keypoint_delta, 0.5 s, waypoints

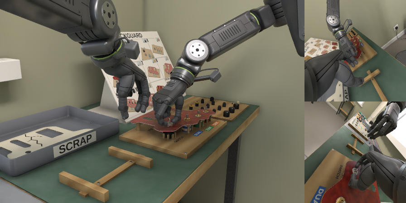R 44 242 653, -4 100 -5, -72 -6 -69, 10, tips 14 24 90, 15 55 90, 5 36 57, -8 34 51, -18 34 46. L -38 164 532, 0 100 0, -52 0 -85, 40, tips 13 -13 104, 20 -66 105, 6 -65 105, -8 -34 56, -18 -33 50. Base. Camera 273, 0 26 96, 100 -1 0

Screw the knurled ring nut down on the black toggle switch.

R493502504488499497536499488t501502500i500498501m500500505r500500504l500499504 L499500499502501504497501497t500500500i500501500m500499500r499500500l500500500 B500500500
